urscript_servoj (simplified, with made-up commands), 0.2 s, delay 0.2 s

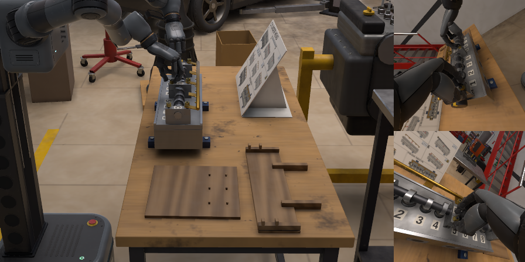R joints 108 57 -112 132 52 -73 121, 518 -61 189, 6 -2 -100, 97 -23 6, 20, tips 17 29 123, 25 66 125, 6 66 125, -13 41 66. L joints 91 84 -93 120 123 -38 -36, 517 149 189, 2 -5 -100, -29 95 -6, 21, tips 17 -28 124, 25 -65 125, 6 -65 124, -13 -41 67. Torso joints 671. Base. Camera 618 -1825 865, 0 89 -45, 100 1 0
right: servoj([1.8764, 1.0008, -1.9468, 2.3073, 0.9087, -1.2680, 2.1095])
right: rq_move(201)
right: set_thumb([0.017, 0.029, 0.123])
right: set_index([0.025, 0.066, 0.125])
right: set_middle([0.006, 0.066, 0.125])
right: set_ring([-0.013, 0.041, 0.066])
left: servoj([1.5821, 1.4712, -1.6319, 2.0897, 2.1421, -0.6630, -0.6256])
left: rq_move(199)
left: set_thumb([0.017, -0.028, 0.124])
left: set_index([0.025, -0.065, 0.125])
left: set_middle([0.006, -0.065, 0.124])
left: set_ring([-0.013, -0.041, 0.067])
set_torso([0.671])
set_base([0.000, 0.000, 0.0000])

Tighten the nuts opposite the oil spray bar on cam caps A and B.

right: servoj([1.8377, 1.1367, -1.9877, 2.3478, 0.7332, -1.0230, 1.8440])
right: set_thumb([0.016, 0.029, 0.123])
right: set_index([0.025, 0.065, 0.125])
right: set_ring([-0.013, 0.041, 0.067])
left: servoj([1.6714, 1.5377, -1.8172, 2.2675, 1.6150, -0.4666, 0.0619])
left: set_thumb([0.016, -0.028, 0.124])
set_base([0.000, 0.000, 0.0002])
